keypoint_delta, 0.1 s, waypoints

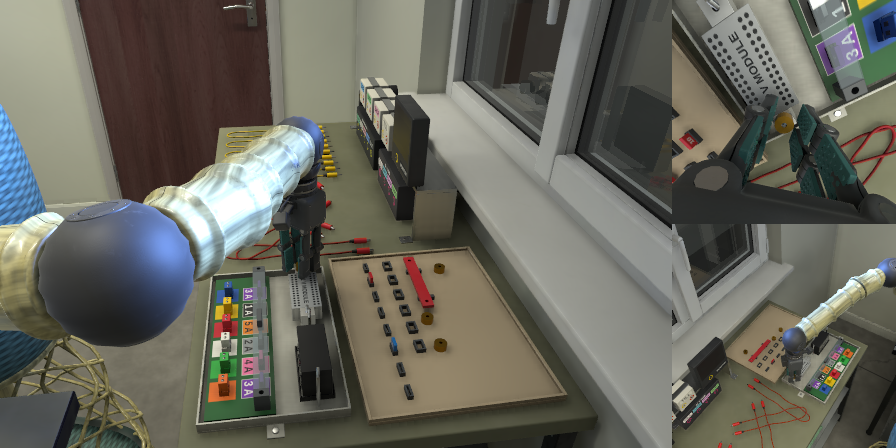R -62 568 814, 0 100 0, -80 -1 61, 26. Base. Camera 620, 0 51 86, 100 0 0

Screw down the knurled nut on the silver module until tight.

R499500500480499516521499485 B501500500
